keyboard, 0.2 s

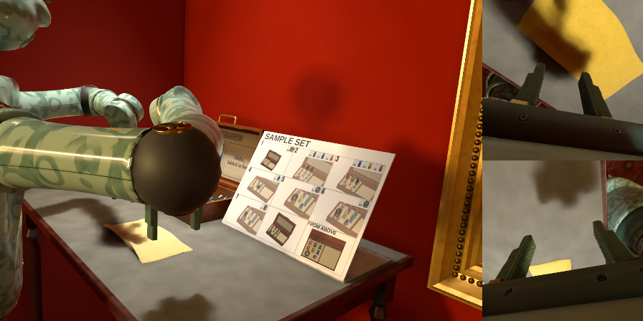R -108 262 674, 0 100 0, -76 0 -65, 79. L -279 290 948, 0 100 0, 94 -1 -34, 46. Base. Camera 1200, 1 19 98, 100 -5 0

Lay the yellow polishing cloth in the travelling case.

L> d1 f1 e1
